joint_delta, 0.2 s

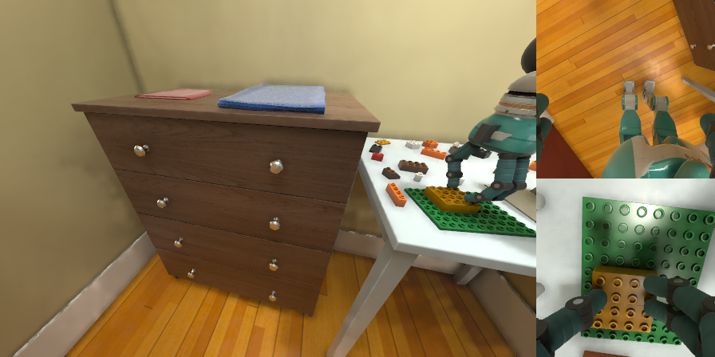R joints -48 50 46 122 -109 86 32, 87 -563 46, 0 0 -100, -73 68 0, 31, tips 0 -25 145, 12 23 146, -12 23 146. L joints 108 60 -49 113 -62 111 -4, 348 133 390, 0 0 -100, 0 -100 0, 126, tips 0 75 145, 12 -74 147, -12 -74 147. Torso joints 468. Base. Head -46 32. Camera 170 -63 259, 59 -61 -53, -72 -70 0

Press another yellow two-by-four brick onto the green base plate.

R508496480491487488496501t500500500i500500501m500500501 L503496498497499501502500 B500500500 E501500
